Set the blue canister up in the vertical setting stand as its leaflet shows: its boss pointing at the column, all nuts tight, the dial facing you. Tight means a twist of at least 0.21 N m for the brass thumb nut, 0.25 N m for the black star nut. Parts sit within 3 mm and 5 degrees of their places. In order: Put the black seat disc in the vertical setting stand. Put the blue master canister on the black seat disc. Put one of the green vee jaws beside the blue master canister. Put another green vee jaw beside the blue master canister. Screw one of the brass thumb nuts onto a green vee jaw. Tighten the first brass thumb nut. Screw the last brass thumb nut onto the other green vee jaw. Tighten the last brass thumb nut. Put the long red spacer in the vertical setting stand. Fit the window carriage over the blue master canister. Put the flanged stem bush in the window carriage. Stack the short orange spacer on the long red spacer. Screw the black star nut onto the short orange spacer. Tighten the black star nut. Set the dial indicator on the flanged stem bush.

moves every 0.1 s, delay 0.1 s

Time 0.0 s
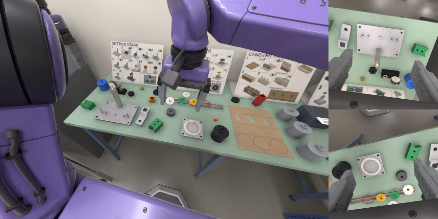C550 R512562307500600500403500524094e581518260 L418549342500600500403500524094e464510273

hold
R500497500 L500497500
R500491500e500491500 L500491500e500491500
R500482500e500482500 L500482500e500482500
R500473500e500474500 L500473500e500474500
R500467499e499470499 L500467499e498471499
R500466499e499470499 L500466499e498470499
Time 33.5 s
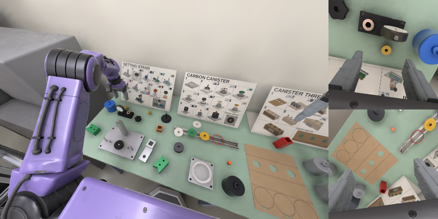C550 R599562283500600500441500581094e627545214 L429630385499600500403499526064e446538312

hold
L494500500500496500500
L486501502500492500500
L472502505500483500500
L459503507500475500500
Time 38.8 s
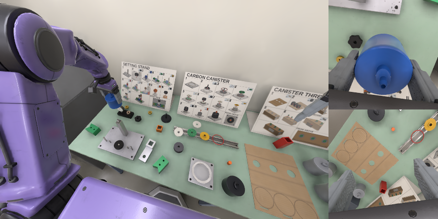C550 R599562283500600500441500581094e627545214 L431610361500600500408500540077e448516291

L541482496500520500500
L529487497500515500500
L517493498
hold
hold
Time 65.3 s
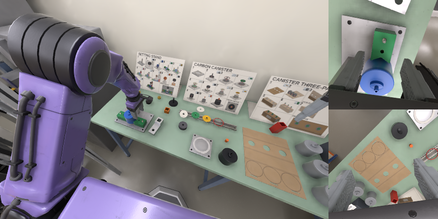C550 R599562283500600500441500581094e627545214 L461631354500600501462500407059e465520291

hold
hold
hold
L500500500 B503500495
B512500482
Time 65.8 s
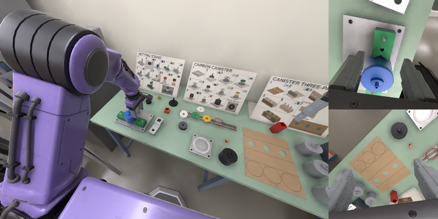C550 R599562283500600500441500581094e627545214 L461630353500600500462500407059e465519290

L501501501 B524499464
R503502503 L503502503 B534498449
L505502504499501501500 B540498441
L504501503 B540498442
R501500499 B535498447
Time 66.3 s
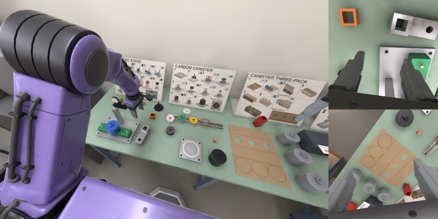C550 R599562283500600500441500581094e627545214 L461630353500600500462500408059e463520287

B526499460
B515500479
R497498496 L496498497
R496498499
hold
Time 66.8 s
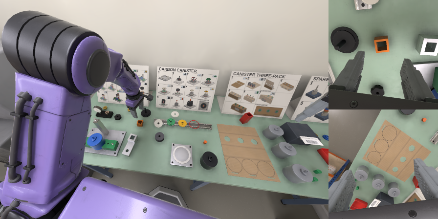C550 R599562283500600500441500581094e627545214 L461630353499600499461499408059e465520290

L499500499
hold
hold
L500500500
hold
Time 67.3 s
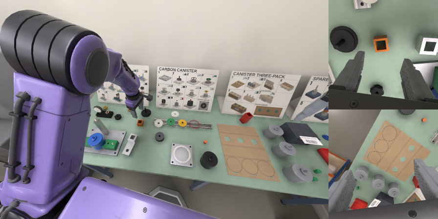C550 R599562283500600500441500581094e627545214 L461630353499600500461499408059e464520290

hold
hold
hold
L496501505
L490503511
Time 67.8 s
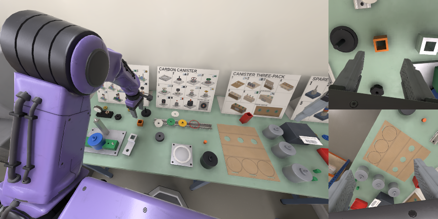C550 R599562283500600500441500581094e627545214 L461630354500600500461500408059e465520290

L480507523500501500500
L472511535
L464514546500502500500
L460515551
L456518554501502500500
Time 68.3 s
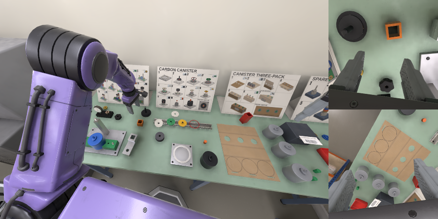C550 R599562283500600500441500581094e627545214 L453633363500600499460499408059e460525299

L456520553
L460527547
L467532540501501500500
L478532527
L488527515
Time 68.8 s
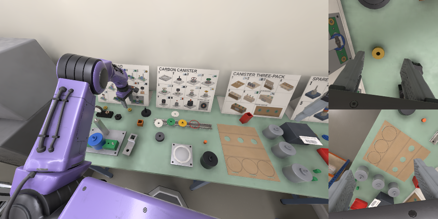C550 R599562283500600500441500581094e627545214 L437643384500600499458499409059e449541314

L496517505
L499508501
hold
hold
hold
